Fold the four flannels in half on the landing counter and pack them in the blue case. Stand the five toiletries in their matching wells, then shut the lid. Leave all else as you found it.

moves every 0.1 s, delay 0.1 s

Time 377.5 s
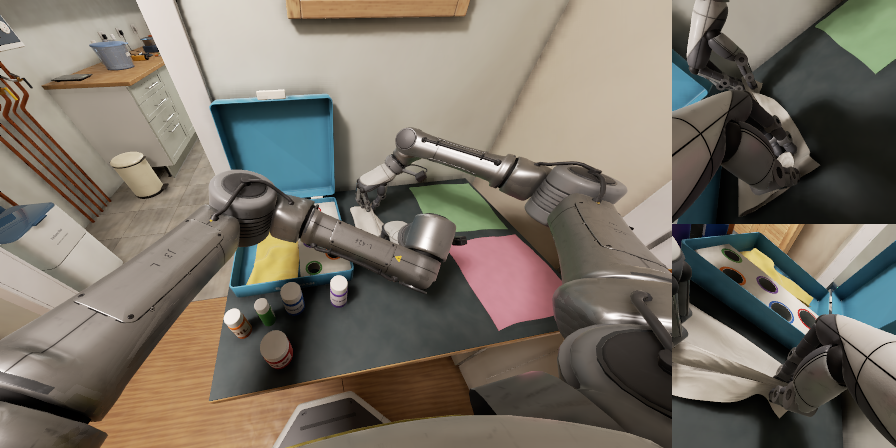C547 R523625386495600499402495483001t516533635i521549634m506550635r488551632e605567327 L540632346500600502522502402018t515471635i525441636m507433636r489442632e458564318 E488546

Rt503525492 Lt501495499i500506499
Rt503525492 Lt501489498i499503499m500505499r500499500
Rt503525492 Lt502482495i498506497m500507498r500498500
Rt503525492 Lt503474491i497510495m499509497r500499500
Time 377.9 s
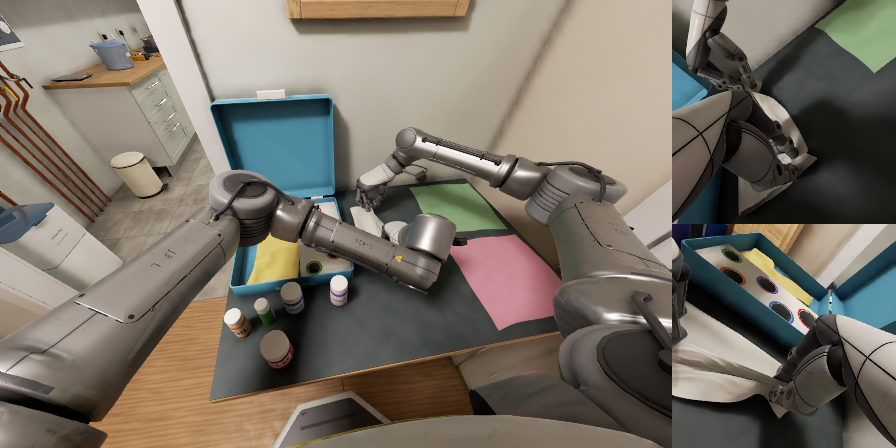C547 R523625386495600499402495483001t516533635i521549634m506550635r488551632e605567327 L540632346500600502522502402011t515468635i525447635m507433635r489447631e458564318 E488546

Rt503525492 Lt503476491i498508496m499508497r500502500
Rt503525492 Lt503476492m500504499
Rt503525492 Lt503476492i498509496m500502500
Rt503525492 Lt503476492m500502500r500501500
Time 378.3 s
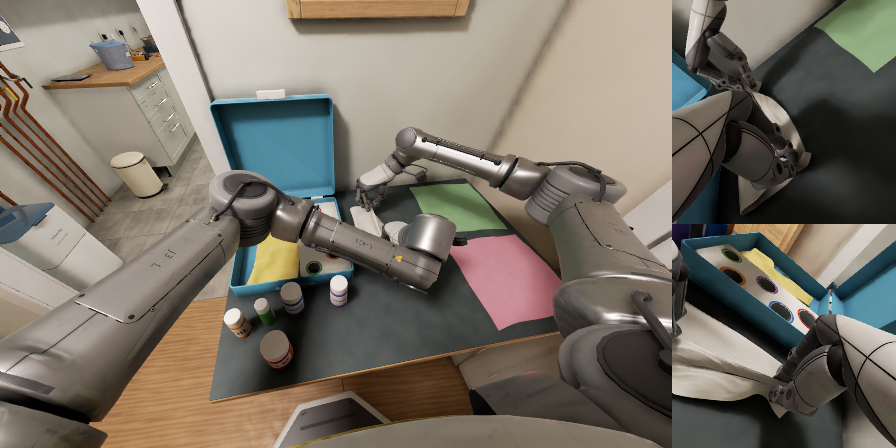C547 R523625386495600499402495483001t516533635i521549634m506550635r488551632e605567327 L540632346500600502522502402001t516464634i524450634m506442633r489447631e458565318 E488546

Rt503525492 Lt502478492r500501500
Rt503525492 Lt502478492i496512495m500503499
Rt503525492 Lt502478492
Rt503525492 Lt502478492
Rt503525492 Lt502477492
Rt503525492 L499499499t502477492
Rt503525492 L499498499t502477491m500503499
Rt503525492 L499497499t502477491e503491501
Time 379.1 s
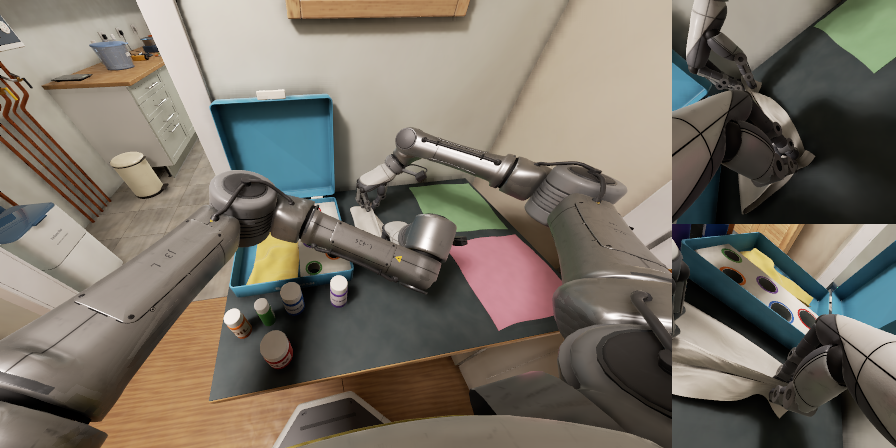C547 R523625386495600499402495483001t516533635i521549634m506550635r488551632e605567327 L540632346500600502522502402000t517461634i525448635m506443633r489449631e458564318 E488546

Rt503525492 L499493499t502477491e503484502
Rt503525492 L499489499t503477491i496513494e503483502
Rt503525492 L499487498t503477491e502485501
Rt503525492 L499485499t502477491e503484501
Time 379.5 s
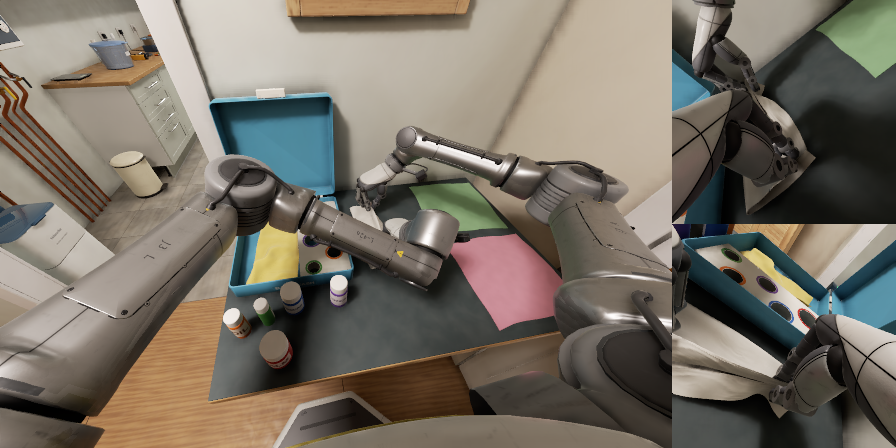C547 R523624386495600499402495483001t516533635i521549634m506550635r488551632e605567327 L540629346500600502522502402000t517460634i526447635m506444633r489449631e458558319 E488546

Rt503525492 L499487499t502478491e504484501
Rt503525492 L499489499t502478491i495513494e504485501
Rt503525492 L499492499t502478492e502488500
Rt503525492 Lt502478492e501498500
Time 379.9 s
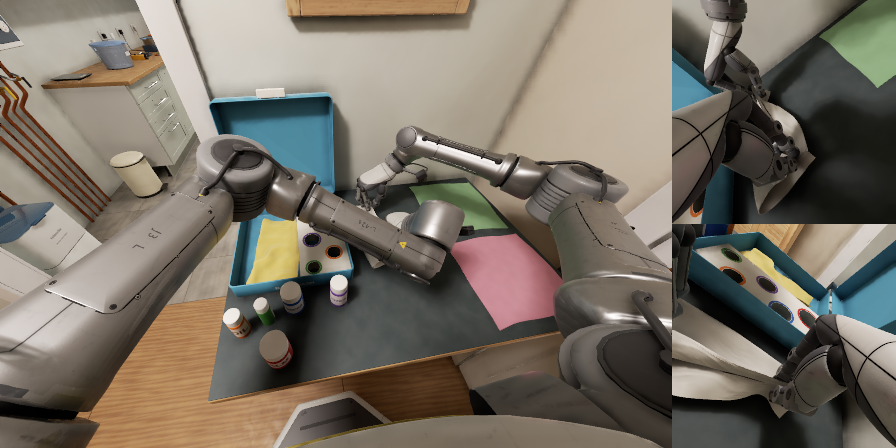C547 R523624386495600499402495483001t516533635i521549634m506550635r488551632e605566327 L540624346500600502522502402000t517459634i527447635m506444633r489449631e459551319 E488546

Rt503525492 Lt502479492
Rt503525492 Lt502479492
Rt503525492 Lt502479492
Rt503525492 Lt502479492
Rt503525492 Lt502479492
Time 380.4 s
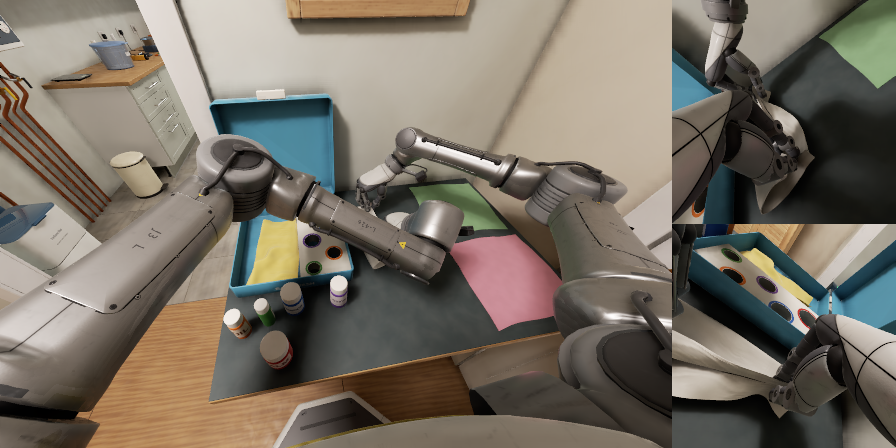C547 R523625386495600499402495483001t516533635i521549634m506550635r488551632e605567327 L540624346500600502522502402000t517459634i527447635m506444633r489449631e459551319 E488546

R499498499t503525492 L500498499t502479492
R500493499t503525492e498496501 L500493499t502479492e502495500
R500486499t503525492e498488501 L499486499t502479492e502487500
R499479498t503525492e498482501 L499479498t502479492e501482500
R499475498t503525492e498480501 L499474498t502479492e501479500
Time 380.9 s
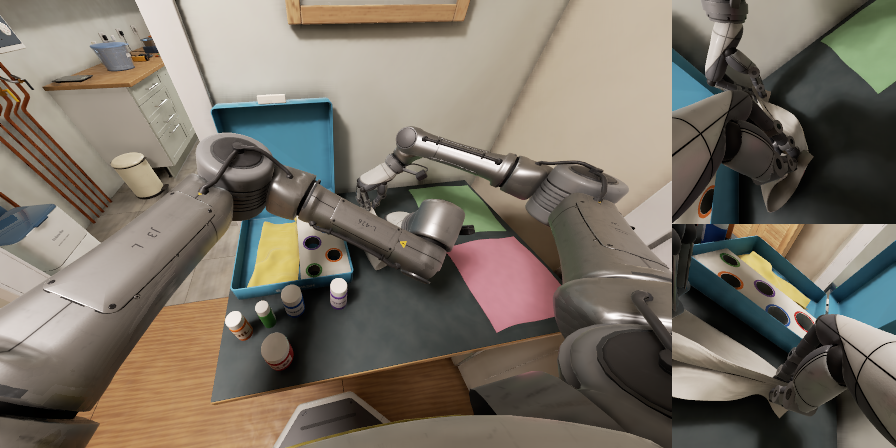C547 R523624386495600499402495483001t516533635i521549634m506550635r488551632e605568327 L540624346500600502522502402000t517459634i527446636m506443633r489449631e459551319 E488546

R499473499t503525492e498480501 L499474499t502479492e501479499
R499477499t503525492e497480502 L499477499t502479492e501480500
R499480499t503525492e497481502 L499479499t502479492e501481500
R499480499t503525492e498483501 L499480499t502479492e502482500
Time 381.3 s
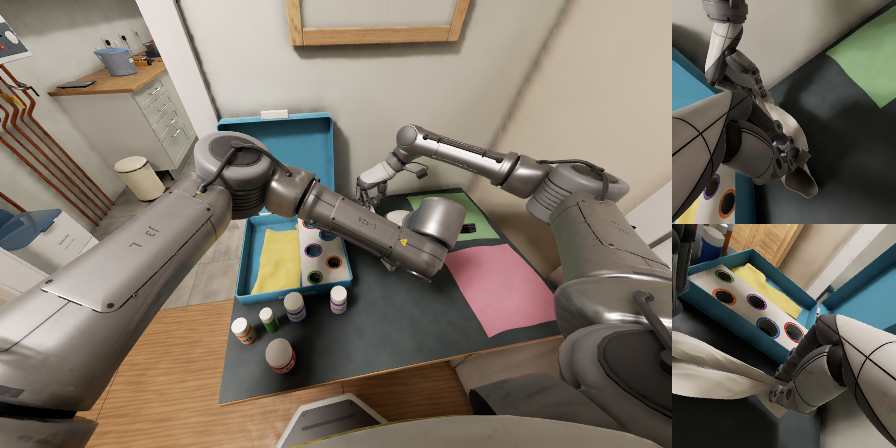C547 R523623386495600499402495483001t516533635i521549634m506550635r488551632e605567327 L540622346500600502522502402000t517458634i527446636m506443634r489449631e459550319 E488546

R499481498t503525492e498484501 L499482499t502479492e502484500
R499482498t503525492e498484501 L499482499t502479492e502485500
R500482498t503525492e497485501 L499482498t502479492e502485500
R500480499t503525492e497483501 L499480498t502479492e502483500
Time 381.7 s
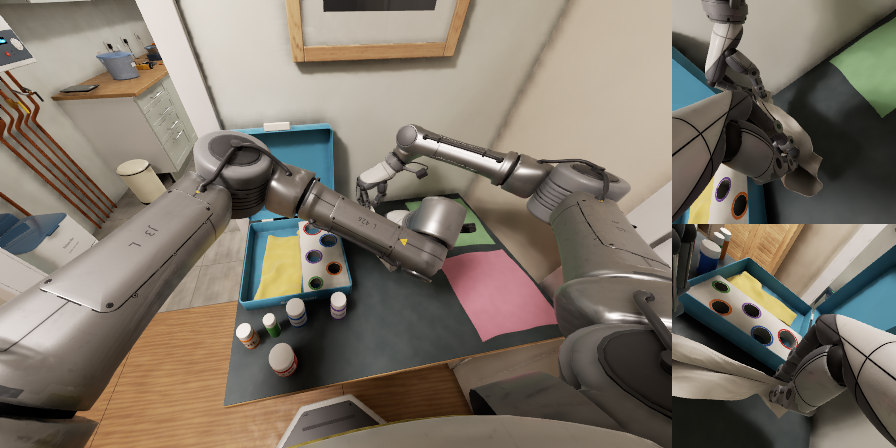C547 R523623386495600499402495483001t516533635i521549634m506550635r488551632e605567327 L540622346500600502522502402000t517458634i527446636m507443634r489449631e459550319 E488546

R499480499t503525492e497481501 L499480499t502479492e502481499
R499484498t503525492e497482501 L499484499t502479492e503483499
R499490498t503525492 L499491498t502479492
Rt503525492 Lt502479492
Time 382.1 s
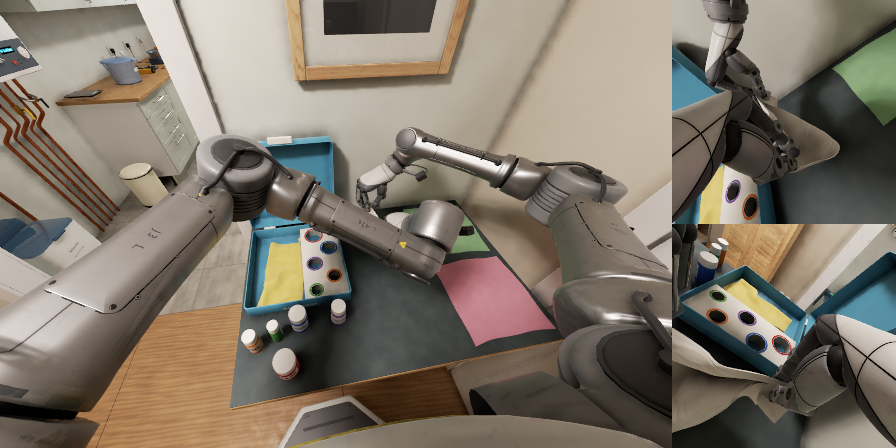C547 R523625386495600499402495483001t516533635i521549634m506550635r488551632e605568327 L540624346500600502522502402000t517458634i527446636m507443634r489449631e459551319 E488546

Rt503525492 L499499499t502479492
Rt503525492 Lt502479491
Rt503525492 Lt502479491
Rt503525492 Lt502479492
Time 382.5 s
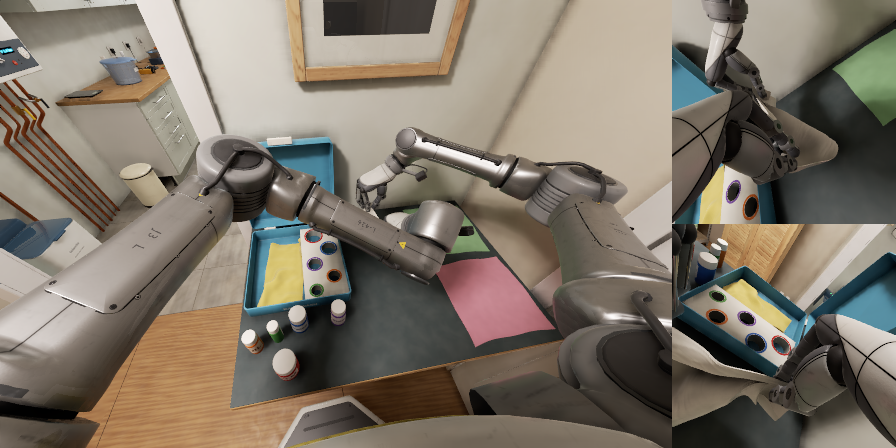C547 R523625386495600499402495483001t516533635i521549634m506550635r488551632e605567327 L540624346500600502522502402000t517458634i527446636m507443634r489449631e459550319 E488546

Rt503525492 Lt502480492
Rt503525492 Lt502480492
R499499499t503525492 Lt502480492
Rt503525492 Lt502480492
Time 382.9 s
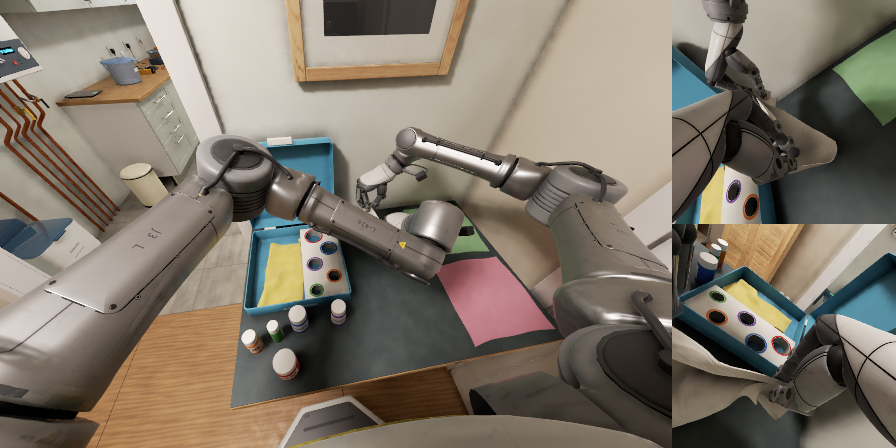C547 R523625386495600499402495483001t516533635i521549634m506550635r488551632e605567327 L540624346500600502522502402000t517458634i527446636m507443634r489449631e459550319 E488546

Rt503525492 Lt502480492
Rt503525492 Lt502480492
Rt503525492 Lt502480492
Rt503525492 Lt502480492
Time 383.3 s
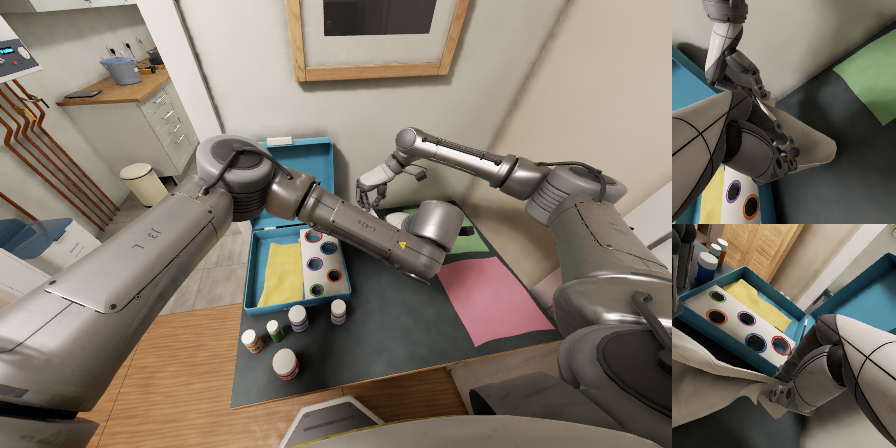C547 R523625386495600499402495483001t516533635i521549634m506550635r488551632e605567327 L540624346500600502522502402000t517458634i527446636m507443634r489449631e459550319 E488546

Rt503525492 Lt502480492
Rt503525492 Lt502480492
Rt503525492 Lt502480492
Rt503525492 Lt502480492
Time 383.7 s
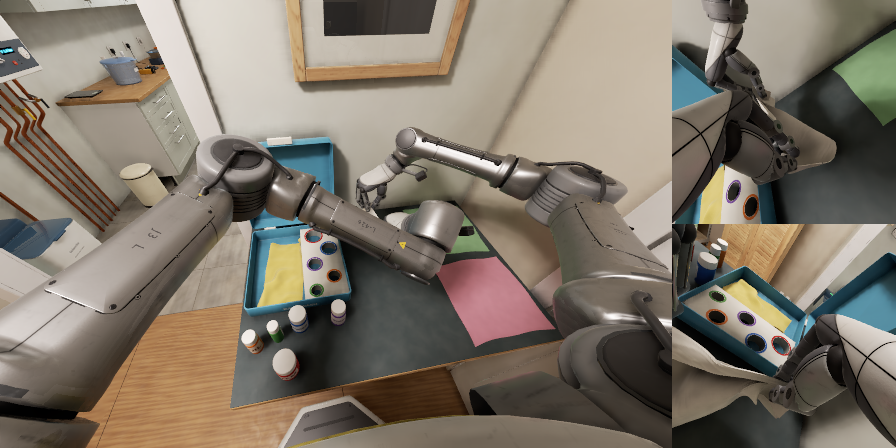C547 R523625386495600499402495483001t516533635i521549634m506550635r488551632e605567327 L540624346500600502522502402000t517458634i527446636m507443634r489449631e459550319 E488546

Rt503525492 Lt502480492
Rt503525492 Lt502480492
Rt503525492 Lt502480492
Rt503525492 Lt502480492
Rt503525492 Lt502480492
R497499498501500500500t503525492 L496498498t502480492
R493499497502500500500t503525492 L490496497t502480492
R488499496503500500500t503525492 L483494496499501500500t502480492
R483498495504501500500t503525492 L477493495497502500500t502480492
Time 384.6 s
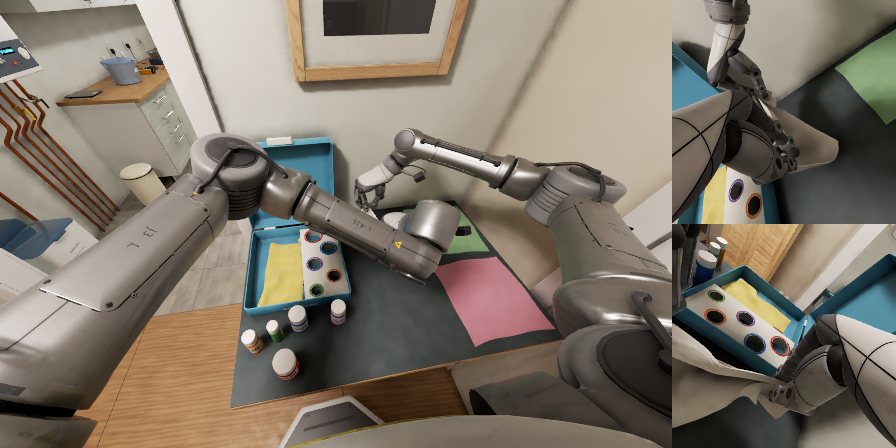C547 R521625386495600501402495483001t516533635i521550634m506550635r488551632e604567327 L537623345500600502522502402000t517458634i527446636m507443634r489449631e457550319 E488546

R479498493506501500500t503525492 L471493494497502500500t502480492
R476499492507500500500t503525492 L467493493497502499500t502480492e466492503
R474500492506500501500t503525492 L465494492497502499500t502480492
R472499493505500501500t503525492 L465496493497502500500t502480492
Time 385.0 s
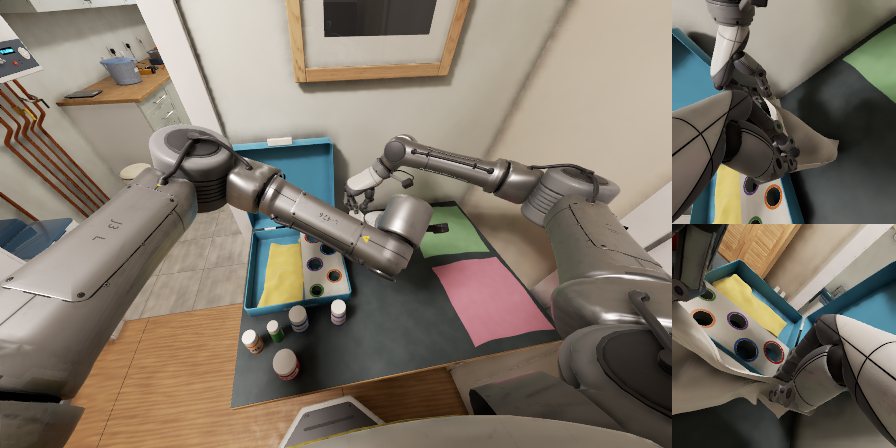C547 R512625384495599509401497483001t516533635i521550634m506550635r488551632e604568327 L524621343501600498518498402000t517458634i527446636m507443634r489449631e444548321 E488546

R471500493504500500500t503525492 L465498493497502500500t502480492
R470500494502500500500t503525492 L465499493497502500500t502480492
R468500493t503525492 L464499493t502480492e465496496
R467499493t503525492e478503511 L464499493498502500500t502480492e466494494
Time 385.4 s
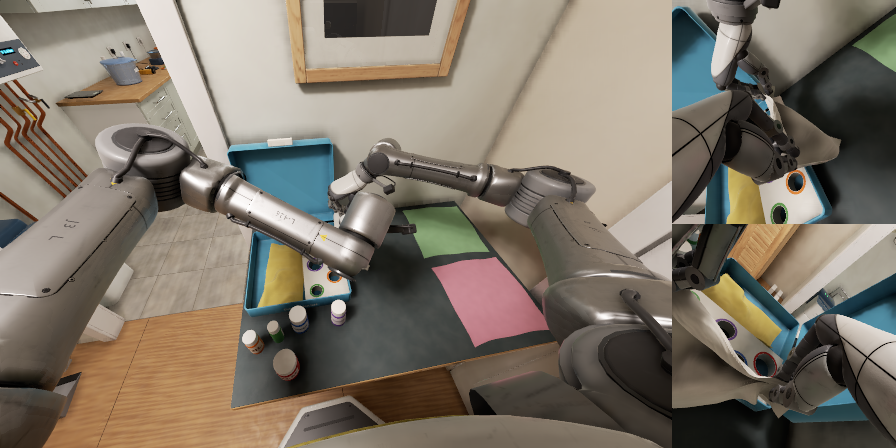C547 R500626382495599513401497483001t516533635i521550634m506550635r488551632e598570330 L509621340501600494515494401000t517458634i527446636m507443634r489449631e428547321 E488546

R467499493t503525492e477501511 L464500493498502500500t502480492e465496493
R466498493t503525491 L464500493498501500500t502480492
R467500492t503525491 L465500492498501500500t502480492
R467499493t503525492 L465500493498502501500t502480492
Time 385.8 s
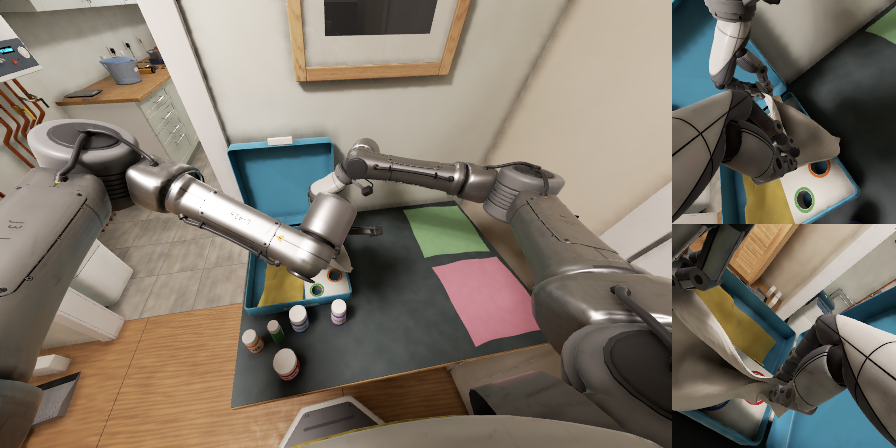C547 R485625379495599513401497483001t516533635i521550634m506550635r488551632e589571335 L494620337502600491513491401000t517458634i527446636m507443634r489449631e412544318 E488546

R466500493t503525492 L465501493t502480492
R466502493t503525492 L465502492499501500500t502480492e466497485
R467504493t503525491 L465504492t502480492
R467504492t503525491 L465505493500501500500t502480492
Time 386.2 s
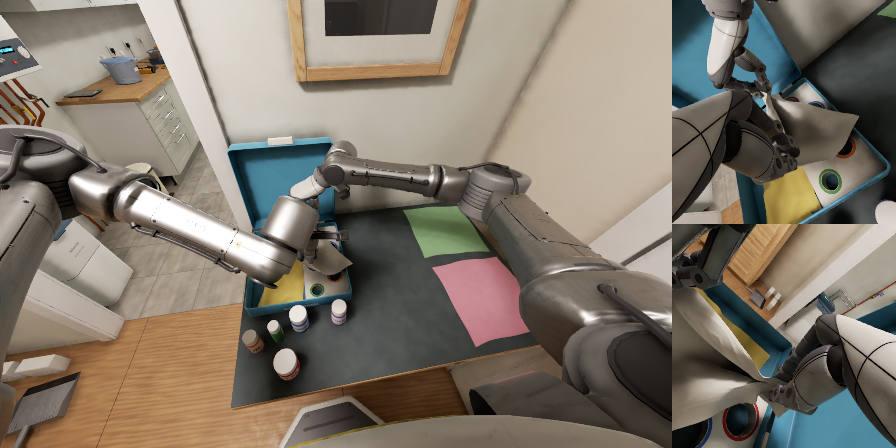C547 R471627377495599513401497483001t516533635i521550634m506550635r488551632e578573338 L479621335501599490511490401000t517458634i527446636m507443634r489449631e397544312 E488546

R467506492t503525491 L466506493t502480492
R466507493t503525492 L466508493500501501500t502480492
R469507494t503525492 L469508493t502480492e472501481
R473507494t503525492 L473507494500501500500t502480492
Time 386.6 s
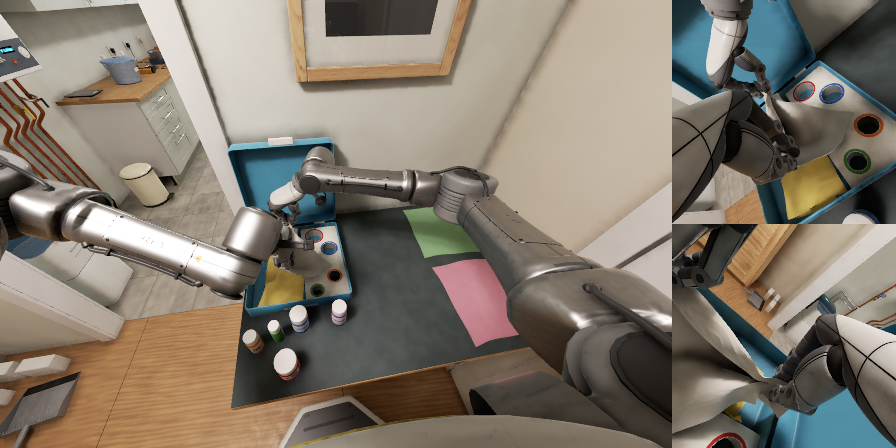C547 R456630374495599513401497483001t516533635i521550634m506550635r488551632e565576340 L464625332501599490509490401000t517458634i527446636m507443634r489449631e382546303 E488546

R480505495t503525491 L480506495t502480492
R486504496t503525491 L485505496t502480492
R493501498t503525491 L492502497t502480492
R498500498t503525492 Lt502480492
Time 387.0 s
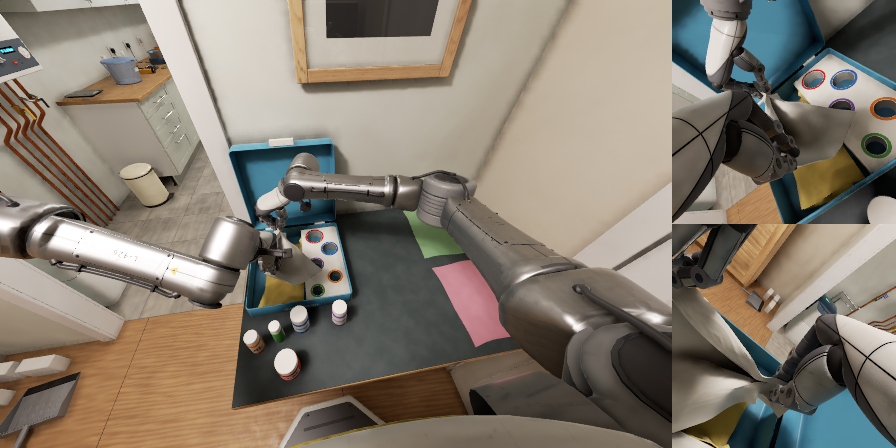C547 R448633373495599513401497483000t516533635i521550634m506550635r488551632e556578340 L455628330501599490509490401000t517458634i527446636m507443634r489449631e374547296 E488546

Rt503525492 Lt502480492
Rt503525492 Lt502480492
Rt503525491 Lt502480492
Rt503525491 Lt502480492
Rt503525491 Lt502480492
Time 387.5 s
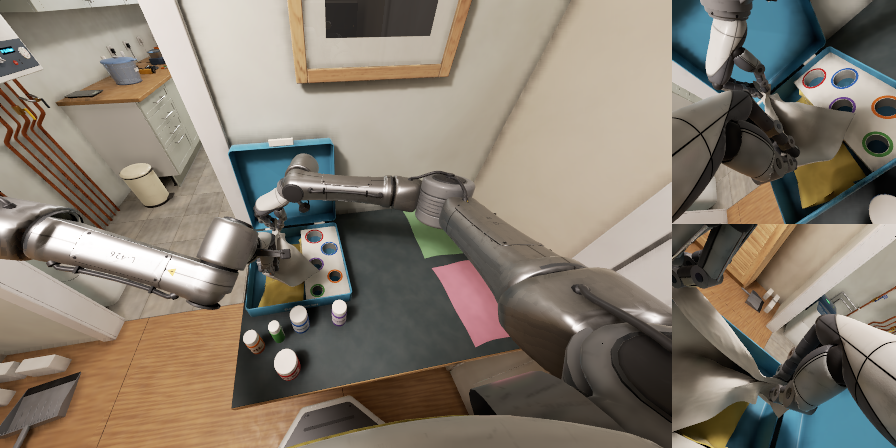C547 R447633373495599514401497483000t516533635i521550634m506550635r488551632e556579340 L455628330501599490509490401000t517458634i527446636m507443634r489449631e373547296 E488546

R502499499t503525491 L502499500t502480492
Rt503525492 Lt502480492
Rt503525492 Lt502480492
Rt503525492 L501499499t502480492
Rt503525491 Lt502480492
